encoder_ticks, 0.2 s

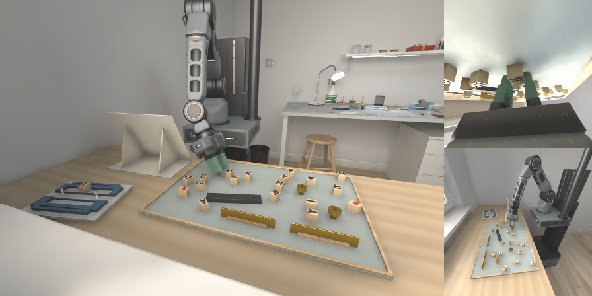R joints -12 33 128 86 25 40, 429 160 37, 17 47 -87, -94 34 0, 23. Torso joints 458. Base. Camera 996 361 312, -89 -31 -33, -32 95 -1
1912,2421,3507,3025,2335,2508,23,458,0,0,2048

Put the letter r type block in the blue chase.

1914,2397,3513,2988,2338,2547,0,458,0,0,2048
